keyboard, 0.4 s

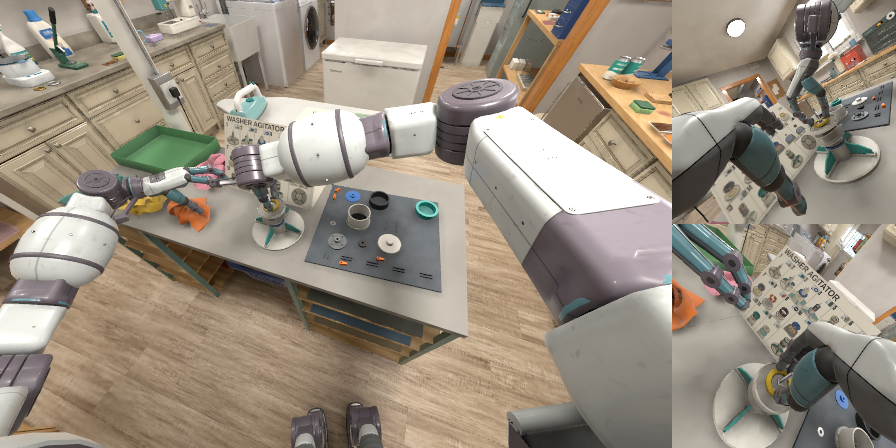R -223 544 520, -1 100 0, -11 0 99, 31, tips 20 32 153, 34 81 155, 9 86 154. L -413 528 527, 52 80 28, -70 60 -39, 119, tips 21 14 152, 30 -130 154, 6 -130 154. Base. Head -6 52. Camera 702, 0 79 61, 100 0 0

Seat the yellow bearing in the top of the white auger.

R> a1 f5 s1 x15 thumb 0 -3 1 index 0 2 1 middle 0 1 1
